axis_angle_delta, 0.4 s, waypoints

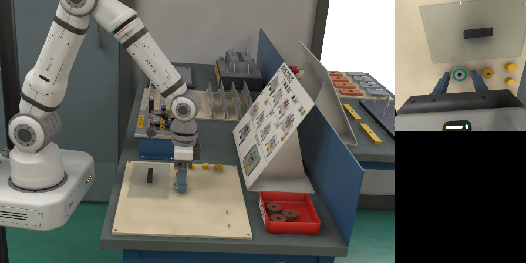R 479 -25 17, 0 0 -100, -16 99 0, 52. Base. Camera 641 -1261 685, -10 92 -38, 99 13 6

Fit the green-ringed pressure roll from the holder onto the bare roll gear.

position: 0.0 -0.1 0.0; rotation: -0.47 -0.81 -0.34 0.5; gripper: 1.2
base: 0.0 0.0 0.0
